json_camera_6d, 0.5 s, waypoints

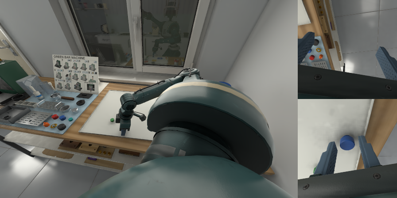R -142 172 553, -26 76 59, 15 64 -76, 39. L -405 53 193, 0 77 64, -50 56 -66, 110. Base. Head -60 40. Camera 517, 0 -77 -64
{"right": {"position": [-0.142, 0.172, 0.553], "rotation": [0.955, 0.103, 0.280, 0.153, 0.637, -0.755], "gripper": 0.039}, "left": {"position": [-0.405, 0.053, 0.193], "rotation": [0.865, 0.323, -0.383, -0.501, 0.557, -0.662], "gripper": 0.110}, "base": [0.000, 0.000, 0.000], "head": [-1.046, 0.699]}

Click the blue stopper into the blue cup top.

{"right": {"position": [-0.142, 0.172, 0.553], "rotation": [0.954, 0.103, 0.280, 0.152, 0.638, -0.754], "gripper": 0.012}, "left": {"position": [-0.405, 0.054, 0.193], "rotation": [0.865, 0.323, -0.383, -0.501, 0.557, -0.662], "gripper": 0.110}, "base": [0.000, 0.000, 0.000], "head": [-1.045, 0.699]}
